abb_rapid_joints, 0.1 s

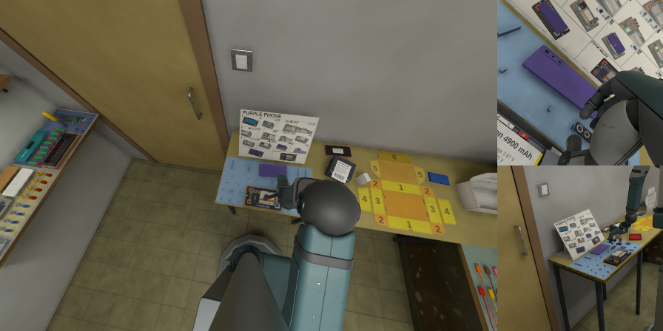R joints -91 59 113 -29 0, 40 513 54, 0 0 -100, -1 100 0, 15, tips 17 26 106, 17 68 108, 6 43 74. Torso joints 802. Base. Head 100 66. Camera -71 232 908, -7 40 -91, 98 18 0
MoveAbsJ [-90.6,58.7,112.7,-28.5,0.2], vmax, fine, tool0;
g_MoveTo 14.6;
Set_thumb [17.2,25.8,106.3];
Set_index [17.1,67.7,108.3];
Set_middle [6.2,43.2,74.1];
Set_torso [801.6];
Set_base [0.0,0.0,0.0];
Set_head [100.4,65.9];

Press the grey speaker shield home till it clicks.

MoveAbsJ [-90.5,58.7,112.9,-28.8,0.1], vmax, fine, tool0;
g_MoveTo 14.8;
Set_thumb [17.4,25.9,106.1];
Set_index [17.0,67.6,108.2];
Set_middle [6.2,43.2,74.2];
Set_base [0.2,0.0,0.0];
Set_head [100.2,65.9];
